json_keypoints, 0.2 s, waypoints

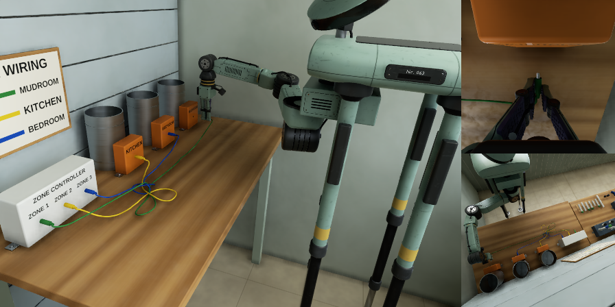R 704 -366 906, 0 1 -100, 0 -100 -1, 10. Base. Camera 115 1022 1432, 29 -86 -43, -94 -34 5
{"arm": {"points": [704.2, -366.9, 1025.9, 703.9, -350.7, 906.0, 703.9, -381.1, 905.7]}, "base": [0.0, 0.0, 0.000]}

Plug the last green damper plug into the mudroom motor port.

{"arm": {"points": [715.4, -369.8, 1020.6, 715.5, -359.8, 900.6, 715.6, -379.8, 900.6]}}
